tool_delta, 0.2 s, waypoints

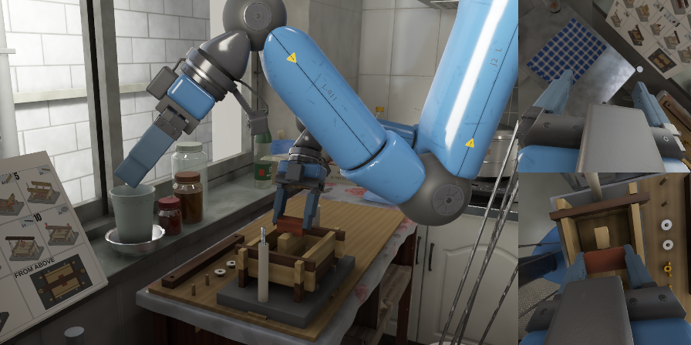R 71 340 938, -20 91 -37, -88 0 47, 57. L -149 131 569, -64 76 -7, -11 0 99, 94. Base. Camera 496, 0 24 97, 100 -1 0

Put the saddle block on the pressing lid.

R497500508500500500490 L500500500 B500500500
